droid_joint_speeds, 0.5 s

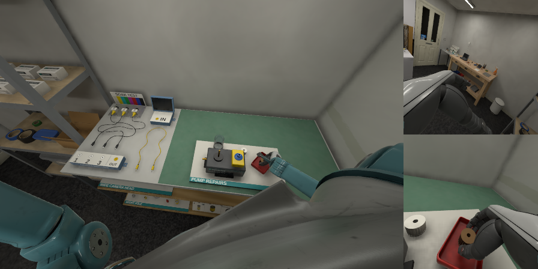R joints -21 34 -2 82 -12 -40 112, 299 -519 847, 35 9 -93, 24 -97 -1, 40, tips 15 18 124, 22 73 126, 4 73 125. L joints 31 -9 4 137 114 99 -100, 409 409 1358, 79 38 -48, 43 -90 0, 96, tips 15 12 123, 21 -106 124, 4 -106 125. Torso joints 521. Base. Head -26 51. Camera 87 -33 1573, 57 -28 -78, -44 -90 0

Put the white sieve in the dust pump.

[-0.12, 0.16, 0.01, 0.25, 0.14, -0.11, -0.02, 0.45, 0.000, -0.012, 0.000, -0.002, 0.012, 0.000, 0.000, 0.011, 0.000, 0.00, 0.00, 0.00, 0.00, 0.00, 0.00, 0.00, 0.00, 0.000, 0.000, 0.000, 0.000, 0.000, 0.000, 0.000, 0.000, 0.000, 0.000, 0.000, 0.000, 0.000, 0.00, 0.00]
